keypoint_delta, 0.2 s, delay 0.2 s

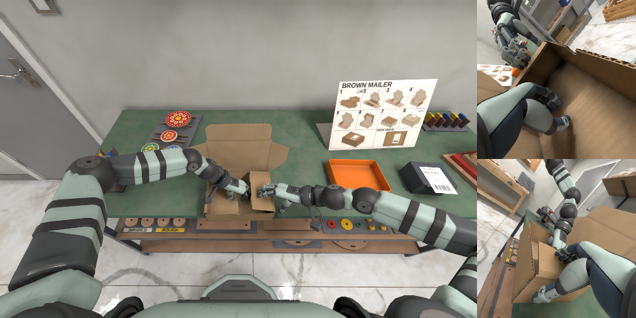R 109 591 271, -44 90 1, -78 -39 48, 76, tips 12 -5 105, 18 84 106, 4 83 105, -10 85 102. L -5 658 322, -1 100 -1, -100 -1 -1, 23, tips 14 -24 103, 18 -57 104, 4 -61 104, -11 -64 103. Base. Head 0 52. Camera 1472, 0 79 62, 100 0 0

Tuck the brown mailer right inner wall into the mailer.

R511512543495502532486489454t500500500m499498501r500500500 L496516500483499497506502498t499507502i500494502m500497501 B500500500 E500499
